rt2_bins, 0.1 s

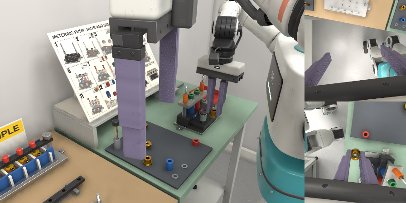R 274 -148 130, 1 1 -100, 95 -33 0, 21. L 330 320 366, 0 0 -100, 0 -100 0, 128. Base. Camera 240 609 549, 27 -84 -47, -95 -31 0

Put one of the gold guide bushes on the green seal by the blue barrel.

0 135 113 133 128 128 128 255 128 128 128 128 128 128 0 128 128 128
